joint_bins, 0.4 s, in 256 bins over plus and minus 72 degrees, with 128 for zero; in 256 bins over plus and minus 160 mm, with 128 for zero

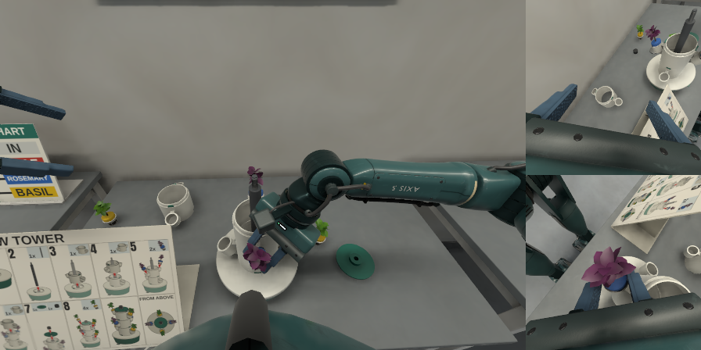R joints 76 38 -84 125 -89 66 -57, 309 -5 245, -14 49 -86, 65 70 29, 37. L joints 63 94 -40 119 114 -61 132, 425 322 444, 57 -48 -67, -82 -38 -42, 110. Torso joints 429. Base. Camera 114 -4 625, 75 -4 -66, -5 -100 0

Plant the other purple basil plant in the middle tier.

127 128 127 127 127 127 127 0 128 128 128 128 128 128 128 255 128 128 128 128
